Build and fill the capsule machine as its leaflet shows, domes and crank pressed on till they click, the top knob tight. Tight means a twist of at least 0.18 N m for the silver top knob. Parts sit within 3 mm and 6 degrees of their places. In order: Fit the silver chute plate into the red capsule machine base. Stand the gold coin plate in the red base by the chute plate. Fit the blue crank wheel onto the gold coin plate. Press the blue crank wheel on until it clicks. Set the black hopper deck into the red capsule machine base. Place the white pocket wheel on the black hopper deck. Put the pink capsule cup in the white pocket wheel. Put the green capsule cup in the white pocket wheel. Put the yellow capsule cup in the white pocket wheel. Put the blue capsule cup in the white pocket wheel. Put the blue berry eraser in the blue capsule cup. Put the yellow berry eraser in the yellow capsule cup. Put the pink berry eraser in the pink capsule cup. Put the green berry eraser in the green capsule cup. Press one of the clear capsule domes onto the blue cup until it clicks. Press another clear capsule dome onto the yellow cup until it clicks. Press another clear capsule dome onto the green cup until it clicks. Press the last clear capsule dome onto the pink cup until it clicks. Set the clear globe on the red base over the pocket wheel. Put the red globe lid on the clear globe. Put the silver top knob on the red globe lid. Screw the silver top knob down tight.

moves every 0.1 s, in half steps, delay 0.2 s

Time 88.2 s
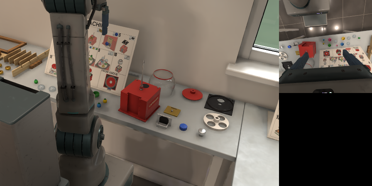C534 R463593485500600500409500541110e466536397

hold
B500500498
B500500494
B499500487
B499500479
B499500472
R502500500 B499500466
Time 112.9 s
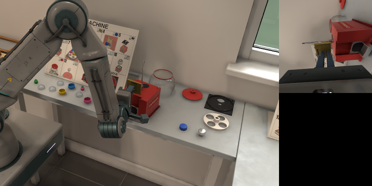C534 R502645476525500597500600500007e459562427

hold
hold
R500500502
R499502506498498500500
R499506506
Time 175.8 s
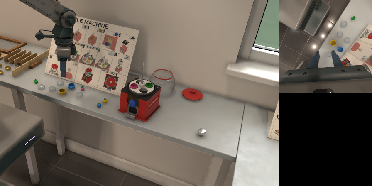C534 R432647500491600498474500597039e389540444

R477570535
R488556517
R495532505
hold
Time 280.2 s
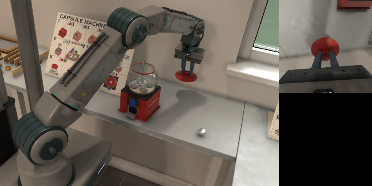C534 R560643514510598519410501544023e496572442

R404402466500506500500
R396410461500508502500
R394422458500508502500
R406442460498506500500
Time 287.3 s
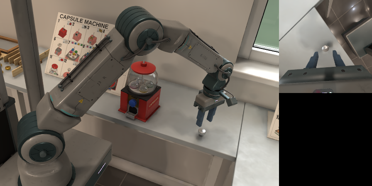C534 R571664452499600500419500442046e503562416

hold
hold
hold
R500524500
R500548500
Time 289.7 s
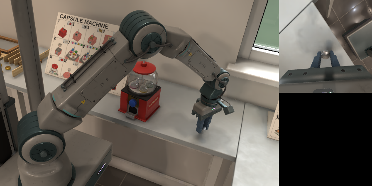C534 R571669452500600500420500440027e505564417

R428396543500460500500
R421402548500456502500
R419406550500452502500
R417410550500452502500
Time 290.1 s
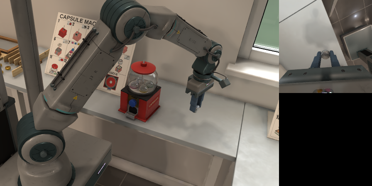C534 R560648459501600500435500424027e493554414

R415412550500452500500
R413414549500452500500
R413416549500450500500e448478499
R409422549500448502500
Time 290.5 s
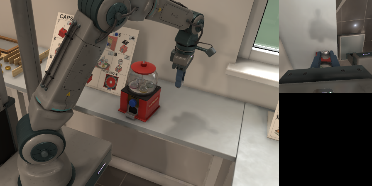C534 R543630470500600500464500407027e481547413

R403430548500446502500
R400450540500448500500
R401474532500452500500
R413502519500460500500
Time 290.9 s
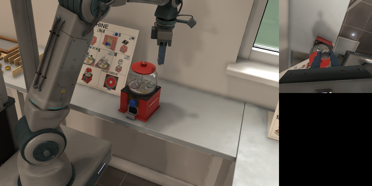C534 R525613480500600499500499400027e471543412

R432520512500470502500
R461520503500484502500
R486508500500494500500
hold
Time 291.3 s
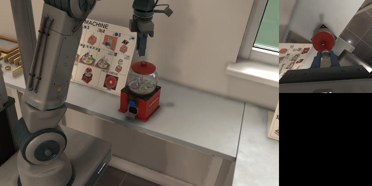C534 R507612485500600499529499404027e464541410

hold
hold
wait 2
R523500509
R542502517
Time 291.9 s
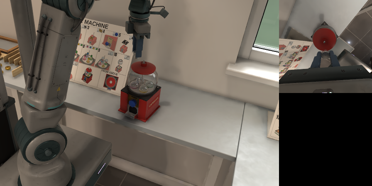C534 R505613486500600499531499405027e463541410

R542512515
R523518509
R508512503
hold
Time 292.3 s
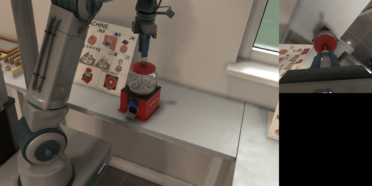C534 R512614488500600499531499405027e468543413

hold
hold
hold
hold
R498504500
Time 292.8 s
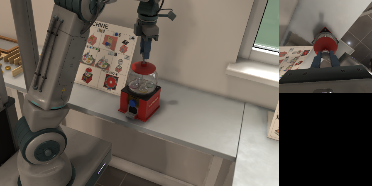C534 R513616488500600499531499405027e469543414

R498508500
R500512500
R500512500
R500510498
hold
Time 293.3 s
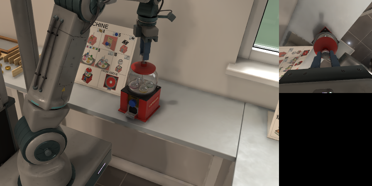C534 R512617488500600499531499405027e469543414

R500500500
hold
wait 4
R500500500500546500500
R500500500500590500500
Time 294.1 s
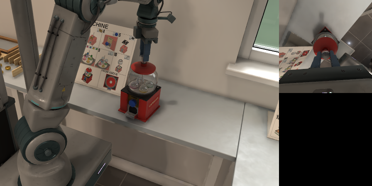C534 R513618488500600499531499405027e469543414

R500500500500614500500
R500500500500616500500
R500500500500616500500
R500500500500616498500
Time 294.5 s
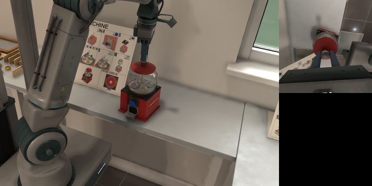C534 R513618488500600499472499404027e468543415

R500500500500616498500
R500500500500616498500
R500500500500616498500
R500500500500610498500
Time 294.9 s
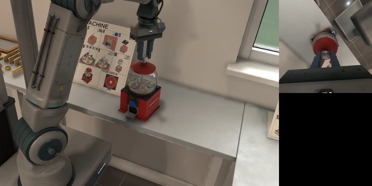C534 R513618488500600499411500455027e467543416

R500500500500586498500
R500500500500558498500
R500500500500542498500
R500500500500538498500
